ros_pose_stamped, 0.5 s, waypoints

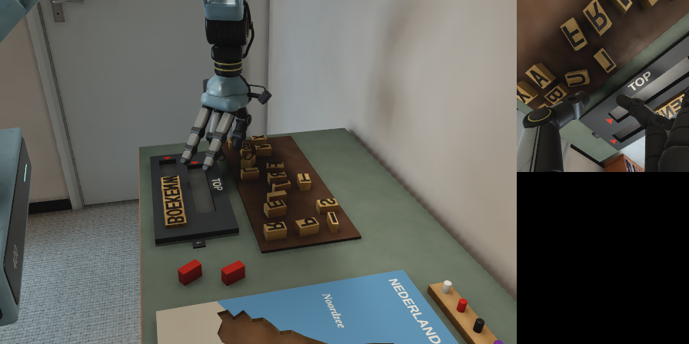R 569 381 65, -2 -3 -100, -79 -61 4, 43, tips 0 -34 176, 30 125 157, 0 32 178, -30 122 159. Camera 285 -516 536, 32 81 -50, 93 -37 1
pose: {position: {x: 0.5690, y: 0.3810, z: 0.0655}, orientation: {x: 0.898, y: -0.439, z: -0.005, w: 0.017}}
gripper: {position: 0.0428}
thumb: {thumb_x: 0.0000, thumb_y: -0.0338, thumb_z: 0.1755}
index: {index_x: 0.0303, index_y: 0.1247, index_z: 0.1569}
middle: {middle_x: 0.0000, middle_y: 0.0322, middle_z: 0.1777}
ring: {ring_x: -0.0303, ring_y: 0.1224, ring_z: 0.1591}

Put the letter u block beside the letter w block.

pose: {position: {x: 0.6230, y: 0.3900, z: 0.0558}, orientation: {x: 0.941, y: -0.337, z: -0.005, w: 0.021}}
gripper: {position: 0.0424}
thumb: {thumb_x: 0.0000, thumb_y: -0.0335, thumb_z: 0.1755}
index: {index_x: 0.0303, index_y: 0.1246, index_z: 0.1570}
middle: {middle_x: 0.0000, middle_y: 0.0327, middle_z: 0.1777}
ring: {ring_x: -0.0303, ring_y: 0.1259, ring_z: 0.1556}
